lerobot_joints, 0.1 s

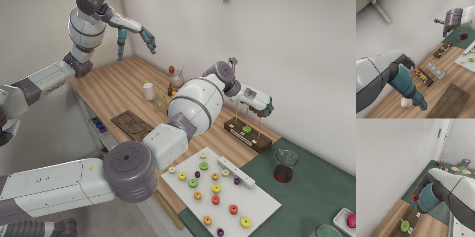R joints 122 14 -83 56 -137 79 -67, 1077 -70 186, 41 25 -88, 51 -86 0, 8, tips 23 38 153, 23 78 154, 9 56 79. L joints 113 50 -38 112 68 -112 45, 688 274 399, 0 0 -100, -100 0 0, 119, tips 21 14 152, 30 -130 154, 6 -130 154. Torso joints 364. Base. Camera 584 -700 756, 19 78 -60, 94 -32 -11
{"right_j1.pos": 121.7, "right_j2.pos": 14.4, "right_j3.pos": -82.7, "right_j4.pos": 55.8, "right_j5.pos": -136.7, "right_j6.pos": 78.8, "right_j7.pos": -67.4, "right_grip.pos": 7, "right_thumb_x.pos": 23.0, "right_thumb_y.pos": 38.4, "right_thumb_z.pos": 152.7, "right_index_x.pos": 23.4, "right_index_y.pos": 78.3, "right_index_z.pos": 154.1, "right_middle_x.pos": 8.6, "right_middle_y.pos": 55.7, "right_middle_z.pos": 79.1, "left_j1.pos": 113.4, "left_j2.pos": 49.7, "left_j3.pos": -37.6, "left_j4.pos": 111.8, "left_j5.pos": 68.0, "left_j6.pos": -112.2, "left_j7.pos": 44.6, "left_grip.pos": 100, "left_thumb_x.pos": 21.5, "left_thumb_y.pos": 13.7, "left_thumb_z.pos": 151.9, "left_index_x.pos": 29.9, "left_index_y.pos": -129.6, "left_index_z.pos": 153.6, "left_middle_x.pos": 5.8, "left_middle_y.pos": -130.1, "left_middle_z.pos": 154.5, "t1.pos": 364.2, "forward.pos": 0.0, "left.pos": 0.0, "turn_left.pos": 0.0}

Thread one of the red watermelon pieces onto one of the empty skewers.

{"right_j1.pos": 121.3, "right_j2.pos": 14.2, "right_j3.pos": -82.8, "right_j4.pos": 55.3, "right_j5.pos": -136.7, "right_j6.pos": 78.5, "right_j7.pos": -67.4, "right_grip.pos": 0, "right_thumb_x.pos": 23.9, "right_thumb_y.pos": 63.0, "right_thumb_z.pos": 143.8, "right_index_x.pos": 27.3, "right_index_y.pos": 53.9, "right_index_z.pos": 145.3, "right_middle_x.pos": 8.6, "right_middle_y.pos": 55.7, "right_middle_z.pos": 79.1, "left_j1.pos": 113.5, "left_j2.pos": 49.5, "left_j3.pos": -37.7, "left_j4.pos": 111.6, "left_j5.pos": 67.9, "left_j6.pos": -112.1, "left_j7.pos": 44.5, "left_grip.pos": 100, "left_thumb_x.pos": 21.5, "left_thumb_y.pos": 13.7, "left_thumb_z.pos": 151.9, "left_index_x.pos": 29.9, "left_index_y.pos": -129.6, "left_index_z.pos": 153.6, "left_middle_x.pos": 5.8, "left_middle_y.pos": -130.1, "left_middle_z.pos": 154.5, "t1.pos": 363.9, "forward.pos": 0.1, "left.pos": 0.0, "turn_left.pos": 0.0}
